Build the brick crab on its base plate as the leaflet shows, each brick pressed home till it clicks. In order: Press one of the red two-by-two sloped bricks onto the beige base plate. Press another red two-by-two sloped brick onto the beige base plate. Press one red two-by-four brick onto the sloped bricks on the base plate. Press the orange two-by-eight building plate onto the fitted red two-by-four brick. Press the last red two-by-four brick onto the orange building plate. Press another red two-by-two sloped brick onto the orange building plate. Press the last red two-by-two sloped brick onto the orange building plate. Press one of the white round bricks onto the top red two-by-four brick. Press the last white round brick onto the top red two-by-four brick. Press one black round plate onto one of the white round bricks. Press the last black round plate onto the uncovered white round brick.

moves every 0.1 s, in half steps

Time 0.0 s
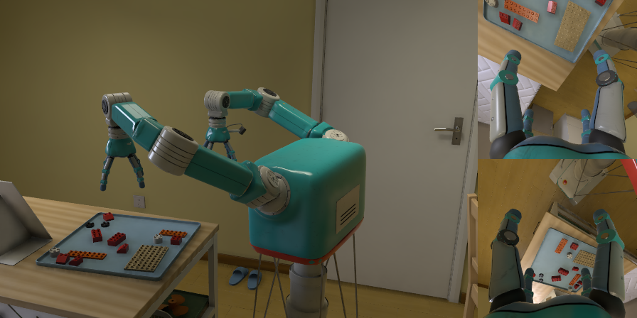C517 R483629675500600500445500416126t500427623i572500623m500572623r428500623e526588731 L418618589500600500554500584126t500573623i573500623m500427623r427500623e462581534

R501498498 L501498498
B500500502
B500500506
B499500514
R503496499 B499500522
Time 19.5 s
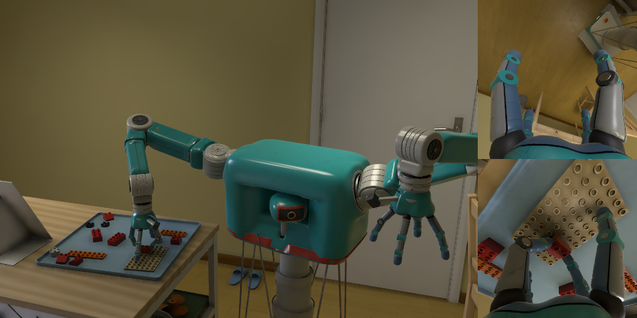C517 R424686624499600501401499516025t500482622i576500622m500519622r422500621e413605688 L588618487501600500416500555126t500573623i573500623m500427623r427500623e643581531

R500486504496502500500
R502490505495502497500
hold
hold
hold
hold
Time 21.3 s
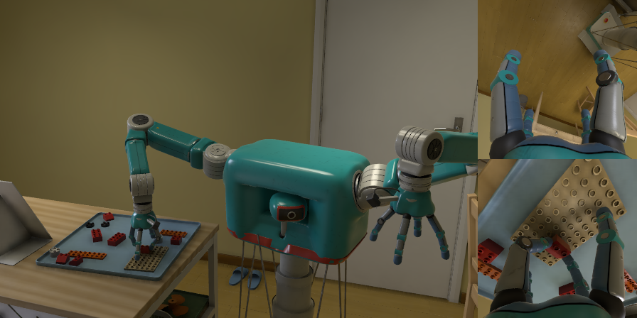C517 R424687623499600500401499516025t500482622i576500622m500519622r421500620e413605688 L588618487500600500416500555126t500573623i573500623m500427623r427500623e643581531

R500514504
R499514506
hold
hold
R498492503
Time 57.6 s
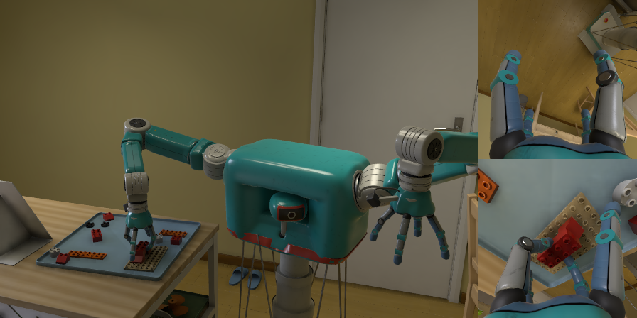C517 R422683617500600499599500483025t500483622i585500618m500521622r424500622e411608685 L589618487500600500416500555126t500573623i573500623m500427623r427500623e643581531

R501510503500500500500
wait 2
R499498502t500516492m500475487
R501496503t500500501m500499500
Rt500499500m500501500
R502496501t500497500m500502500
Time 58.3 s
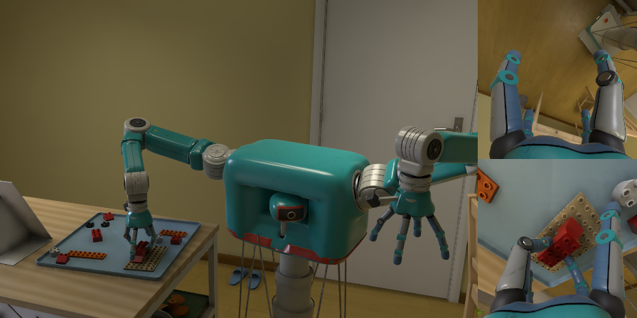C517 R422683617500600500599500483028t500481623i585500618m500523623r424500622e411608685 L588618487501600500416500555126t500573623i573500623m500427623r427500623e643581531

R502490501t500497499m500503500
R500482500t500494500i503500498m500505500r494500497
R497464501t500493500i507500495r489500494
R495450502i507500494m500503500r486500491
R480454503i505500496m500501500r487500491
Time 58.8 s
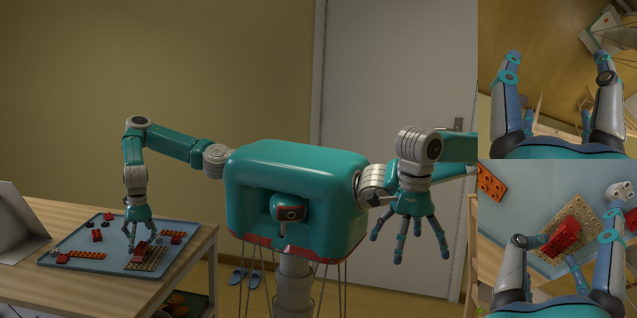C517 R421676617500600500599500483041t500473623i589500615m500527623r416500618e413605686 L588618487501600500416500555126t500573623i573500623m500427623r427500623e643581531

R467468502i503500497r489500492
R473494503i504500497r492500494
R485514503
R495514502i503500497r498500498
Ri503500497
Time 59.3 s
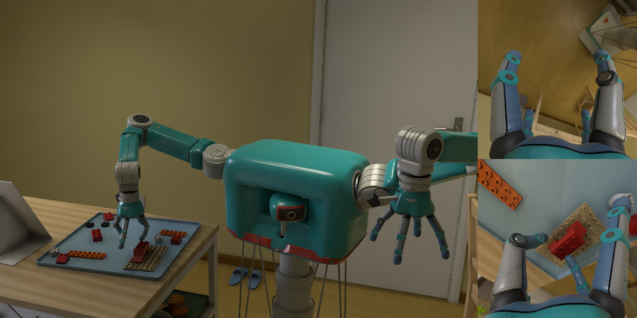C517 R416675617500600500599500483042t500472623i592500612m500528623r404500609e413605687 L588618487501600500416500555126t500573623i573500623m500427623r427500623e643581531

Ri504500496
Rr498500498
hold
Rt500493503m500506502
Rt500479505m500521504
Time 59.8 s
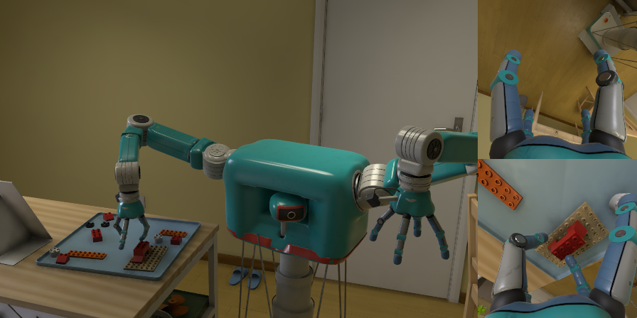C517 R416675617500600500599500483044t500471623i596500609m500528624r406500610e413605687 L588618487501600500416500555126t500573623i573500623m500427623r427500623e643581531

Rt500465502m500536502
Rt500465498m500539498
Rt500473496
Rm500515496
hold
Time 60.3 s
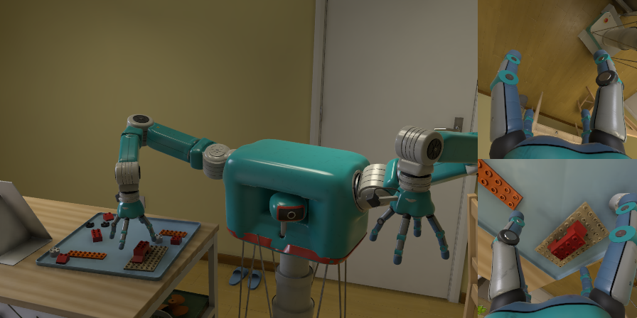C517 R416675617500600500599500483126t500429624i596500609m500570624r405500610e413605687 L588618487501600500416500555126t500573623i573500623m500427623r427500623e643581531

hold
R477502503500528500500t500504500m500497500r498500498
R454506504500556500500t500512500m500488500
R443510507500570500500
R440510508502574501500t500510499m500489499
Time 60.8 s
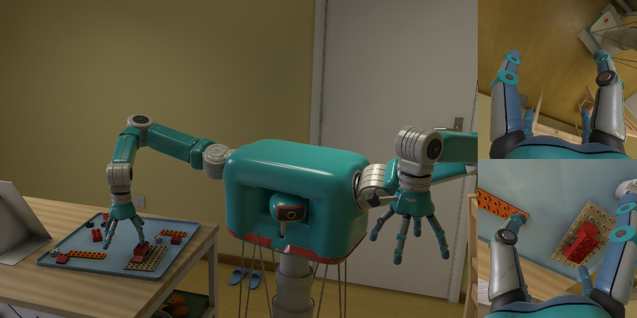C517 R408676618500600500587500451113t500437624i596500608m500562624r406500610e413605688 L588618487501600500416500555126t500573623i573500623m500427623r427500623e643581531

R439510507502576501500t500507499m500490499r498500498
R440510505500578500500t500506500m500489500
R440512505500578500500t500506500m500488500
R440512505502576501500t500506500m500487499
R440512505502576501500t500507500m500488496
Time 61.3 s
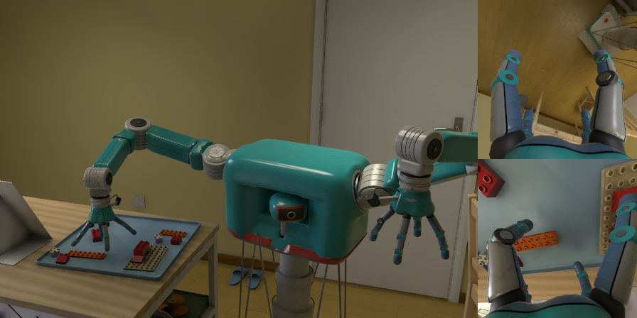C517 R391680620500600500532500405087t500447623i596500608m500547623r406500611e412608686 L588618487500600500416500555126t500573623i573500623m500427623r427500623e643581531

R441512506500574500500t500508500m500488492
R449512505499562502500t500508500m500487489e494502485
R461512503499546502500t500508498m500489491e494502485
R478506502499526502500t500507496m500496495
Rt500510493m500496499
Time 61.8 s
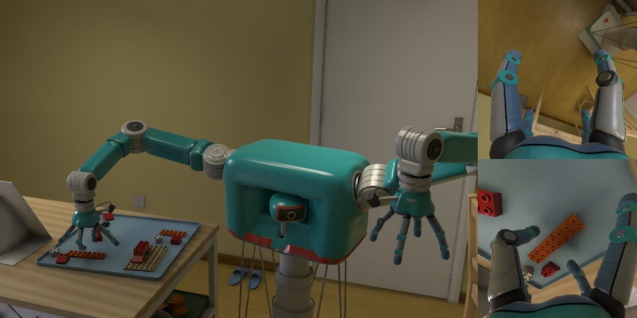C517 R379683620500600500482500402058t500458622i596500608m500530611r406500611e410610682 L588618487500600500416500555126t500573623i573500623m500427623r427500623e643581531

R499498502t500512490m500498500
Rt500511493m500499500
Rt500509498i499500501m500490496r499500499
Rt500495503i501500500m500499500r498500498
Rt500498499
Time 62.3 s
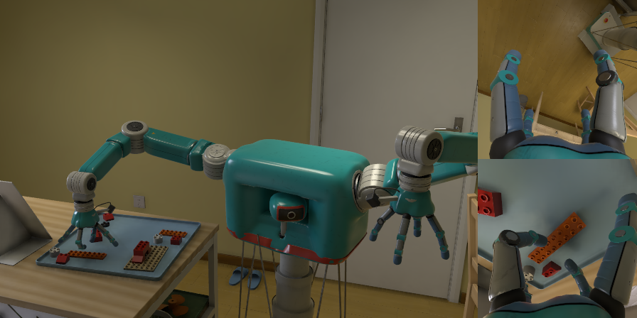C517 R379684620500600500482500402039t500472615i596500609m500524610r406500611e410610682 L588618487501600500416500555126t500573623i573500623m500427623r427500623e643581531

Rt500500496
R502500501t500504496
R502520501t500506497i497500502m500490495r499500499
R502540501503500499500t500501500i499500500m500501500r497500497
R501544503
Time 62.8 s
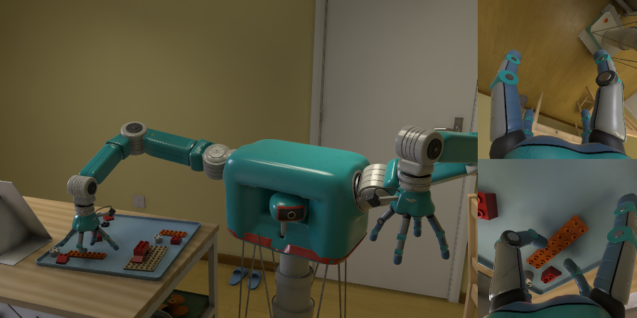C517 R379688621500600501482501402036t500473611i594500610m500522609r407500612e409612681 L588618487500600500416500555126t500573623i573500623m500427623r427500623e643581531

R501536503t500499500i502500499r497500497
R502524504i501500500r498500498
hold
Rr501500501
R500508504499500493500
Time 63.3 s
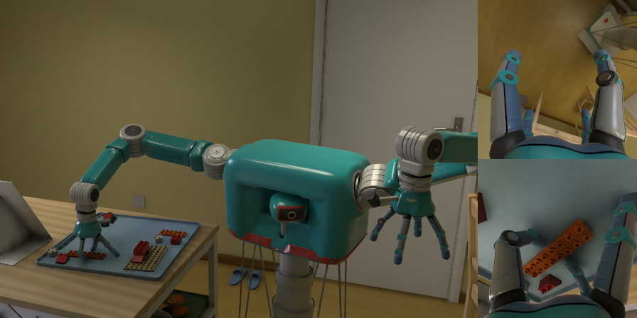C517 R379692620497600501482500402042t500472611i596500609m500527611r399500603e409613681 L589618487500600500416500555126t500573623i573500623m500427623r427500623e643581531

Rr503500504
Rr504500504
Ri500500499r505500505
hold
Rr508500507
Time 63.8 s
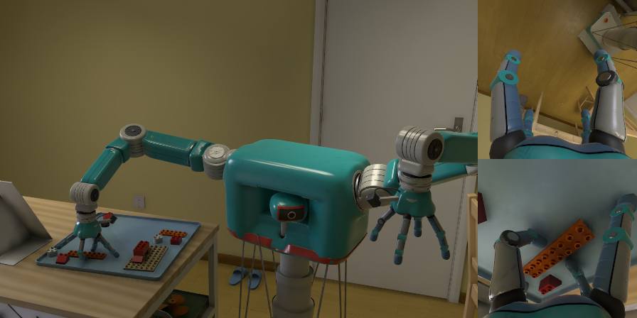C517 R379692621497600501483500402042t500472611i594500610m500527611r397500602e409613681 L589618487500600500416500555126t500573623i573500623m500427623r427500623e643581531

R499508502r509500508
R499510502i502500498r510500509
R501512503i502500498r511500509
Ri502500498r512500510
Ri502500498
